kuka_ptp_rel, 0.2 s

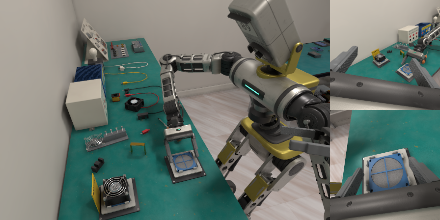R joints 83 44 -104 115 -82 22 -25, 395 15 49, 10 81 -57, 99 -12 0, 96. L joints 8 40 73 144 -62 89 -23, 257 286 342, 75 -66 -7, -62 -66 -42, 110. Torso joints 367. Base. Camera 649 517 694, -28 -76 -59, -93 37 -3

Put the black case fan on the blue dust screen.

R: PTP_REL {A1 1.41, A2 5.21, A3 1.27, A4 2.47, A5 2.02, A6 2.30, A7 -0.54}
R: GRIP(99.4)
L: PTP_REL {A1 0.01, A2 0.06, A3 -0.04, A4 0.06, A5 -0.02, A6 -0.06, A7 0.07}
